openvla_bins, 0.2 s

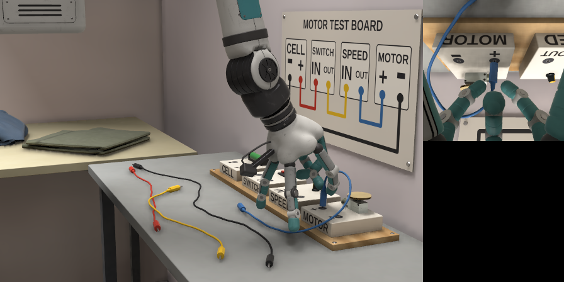R 198 83 1135, 52 78 36, 41 -59 69, 94, tips 0 -125 123, 111 -36 129, 11 15 147, 13 -17 93, -17 -6 147. Base. Camera 383, -1 -98 -20

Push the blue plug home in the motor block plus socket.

128 128 128 128 128 128 151 128 128 128 128 128 128 128 128 128 128 128 128 128 128 128 128 128 128
